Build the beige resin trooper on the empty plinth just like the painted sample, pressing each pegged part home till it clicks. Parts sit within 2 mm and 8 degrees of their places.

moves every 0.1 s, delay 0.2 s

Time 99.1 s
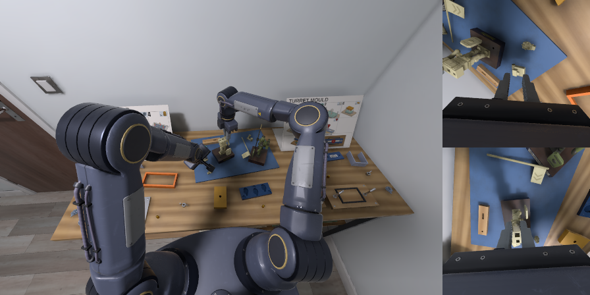C551 R506650387501600500547499412015e560576333 L477661359512588545432540439023e457544289

hold
R499499499500500500514
hold
hold
hold
hold
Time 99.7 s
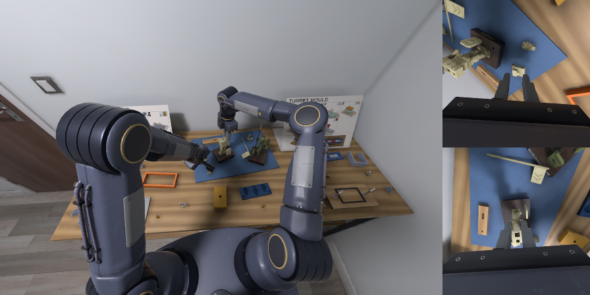C551 R506650387501600499547499412025e560576333 L477661359512588545432540439023e457544289

hold
R500498499
R500494499
R499488499
R498482499501503500500
R495477498501508500509
R489472498500516500500
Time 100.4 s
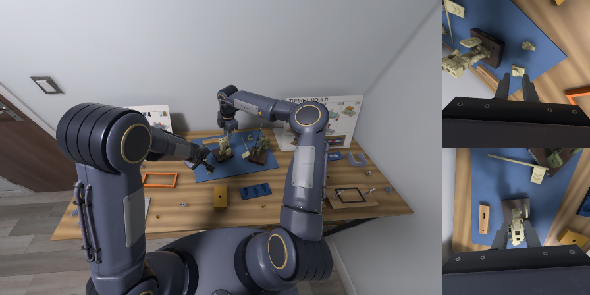C551 R506647387501600500547499412029e560575332 L477661359512588545432540439023e457544289

R485470498500524499500
R481470498500530499500
R478469498500534500500
R477468497501536500500
R478468498501536500500
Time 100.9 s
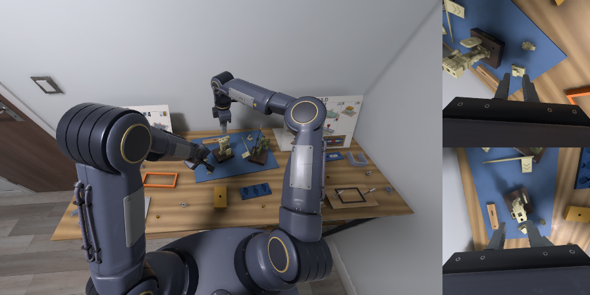C551 R500633387501600500514500401038e554570330 L477661359512588545432540439023e457544289

R481470499501536500500
R487474501500536500500
R499482505500536500500
R512488511501537500500
R524494515501536500500
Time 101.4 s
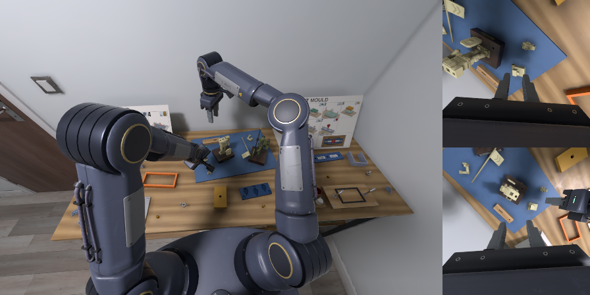C551 R490617387501600500450500413038e541566329 L477661359512588545432540439023e457544289

R532497517500536500500
R533499518500536500500
R533500518501536500500
R533500518501536500500
R532502516501535500500
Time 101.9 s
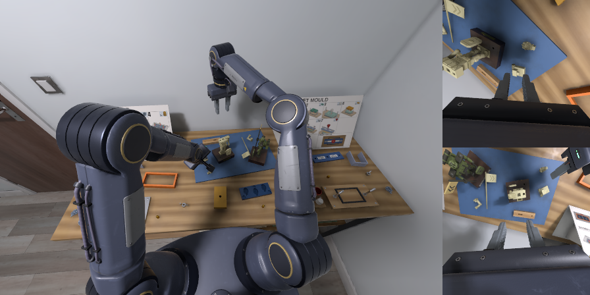C551 R502614395501600499407500464038e542568329 L477661359512588545432540439023e457544289

R528508513500535500500
R525515511500535500500
R523523508500536500500
R521528505501536499500e513502501
R519530503501536499500e512501500
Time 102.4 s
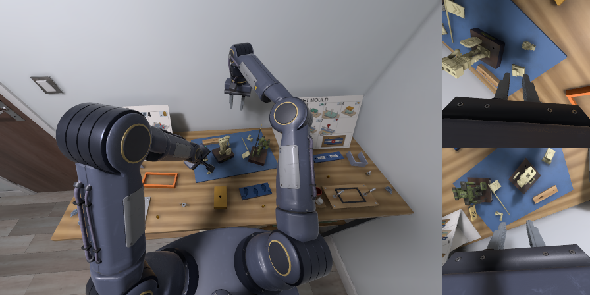C551 R518618404500600500405500530038e547571332 L477661359512588545432540439023e457544289

R518531502500536500500e511504501
R518533502500536500500
R518533503500536500500
R518532503501536500500e514513506
R517532503501536500500
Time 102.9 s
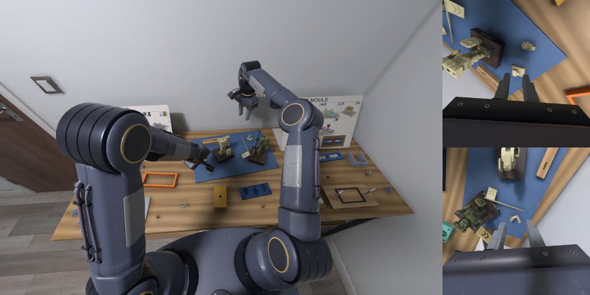C551 R529635406500600500444501583038e554573332 L477661359512588545432540439023e457544289

R518531503501536500500
R518532503500536500500
R519533503500536500500e510518506
R516531503500534500500e510519506
R516532502500532500500
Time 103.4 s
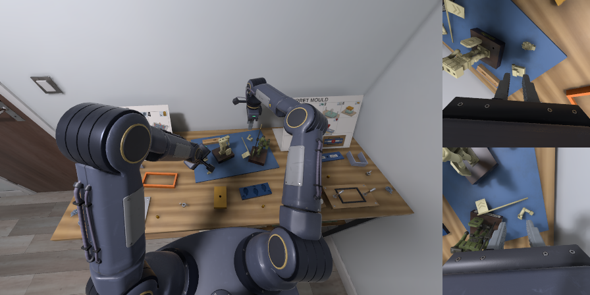C551 R539653409500600500509500600038e560579334 L477661359512588545432540439023e457544289

R513529502501527500500
R509526501501519500500
R505519500500510500500
R501510499500504500500
R499503499
